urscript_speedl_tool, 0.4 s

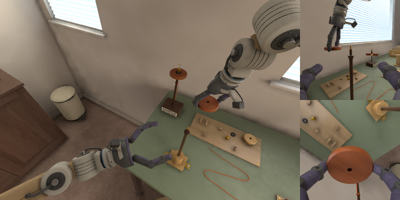R 219 381 352, -5 96 26, -98 0 -20, 76, tips 0 -47 146, 0 46 146. L 31 401 211, 95 -14 29, 29 0 -96, 102, tips 0 60 146, 0 -59 147. Base. Head -12 46. Camera 655, 0 72 69, 100 0 0

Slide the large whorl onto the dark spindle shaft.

speedl(in_tool([0.110, 0.186, -0.130, -0.03, 0.01, -0.14]), a=5) # right
rq_move(131) # right
set_thumb([0.000, 0.000, 0.000]) # right
set_index([0.000, 0.000, 0.000]) # right
speedl(in_tool([0.000, 0.000, 0.000, 0.00, 0.00, 0.00]), a=5) # left
rq_move(48) # left
set_thumb([0.000, 0.000, 0.000]) # left
set_index([0.000, 0.000, 0.000]) # left
set_base([0.000, 0.000, 0.000])
set_head([0.00, 0.00])
